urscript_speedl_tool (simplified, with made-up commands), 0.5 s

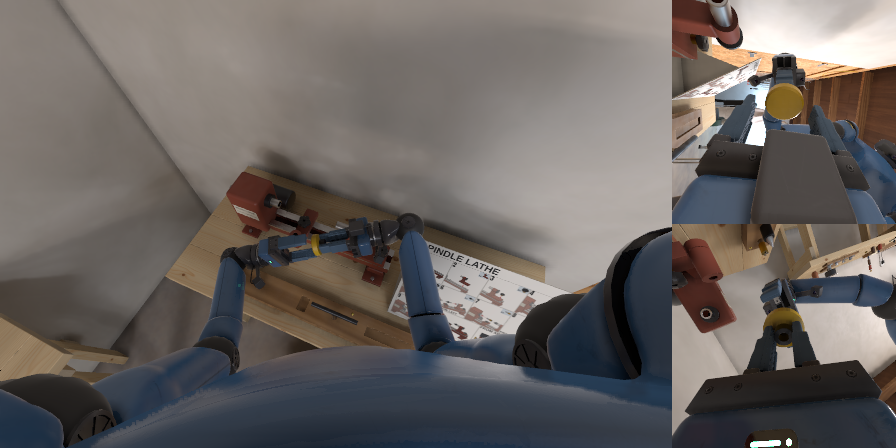R -30 678 334, -96 26 -7, 1 -22 -98, 25. L -77 692 331, 96 -26 7, -26 -97 -2, 78. Base. Camera 1718, 0 86 50, 100 0 0

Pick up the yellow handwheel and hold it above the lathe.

right: speedl(in_tool([0.000, 0.000, 0.000, 0.00, 0.00, 0.00]), a=5)
right: rq_move(255)
left: speedl(in_tool([0.000, 0.000, 0.060, 0.00, 0.00, 0.00]), a=5)
left: rq_move(44)
set_base([0.000, 0.000, 0.000])
